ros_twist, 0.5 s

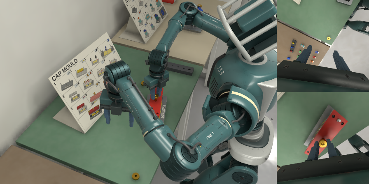R 378 25 119, -1 0 -100, -46 -89 0, 25. L 379 380 302, 0 0 -100, -97 -25 0, 68. Base. Camera 61 967 1046, 29 -68 -68, -92 -40 1

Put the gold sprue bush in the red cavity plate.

right_twist: {linear: {x: 0.000, y: -0.001, z: -0.014}, angular: {x: 0.00, y: 0.00, z: 0.00}}
right_gripper: {position: 0.000}
left_twist: {linear: {x: 0.000, y: 0.000, z: 0.000}, angular: {x: 0.00, y: 0.00, z: 0.00}}
left_gripper: {position: 0.068}
cmd_vel: {linear: {x: 0.000, y: 0.000}, angular: {z: 0.000}}
